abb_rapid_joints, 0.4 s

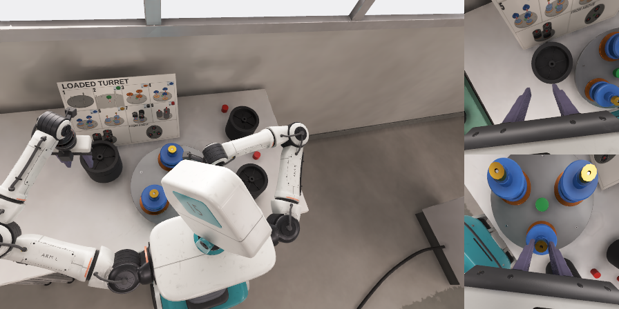R joints 104 26 -81 124 -71 95 -132, 294 -65 149, -1 0 -100, 78 -62 0, 37. L joints 122 61 -103 98 107 -103 25, 438 346 203, 0 0 -100, -20 -98 -1, 57. Torso joints 328. Base. Camera -26 146 1196, 35 -30 -89, -28 -94 20
T_ROB_R: MoveAbsJ [104.1,26.4,-81.3,124.3,-70.7,95.1,-131.8], vmax, fine, tool0;
T_ROB_R: g_MoveTo 37.2;
T_ROB_L: MoveAbsJ [122.0,61.4,-102.6,97.9,106.8,-103.3,25.1], vmax, fine, tool0;
T_ROB_L: g_MoveTo 57.0;
Set_torso [328.3];
Set_base [0.0,0.0,0.0];

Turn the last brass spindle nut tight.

T_ROB_R: MoveAbsJ [105.2,26.8,-82.2,124.9,-70.5,94.1,-120.2], vmax, fine, tool0;
T_ROB_R: g_MoveTo 18.5;
T_ROB_L: MoveAbsJ [122.0,61.3,-102.6,97.9,106.9,-103.4,25.2], vmax, fine, tool0;
Set_base [0.1,0.0,0.0];
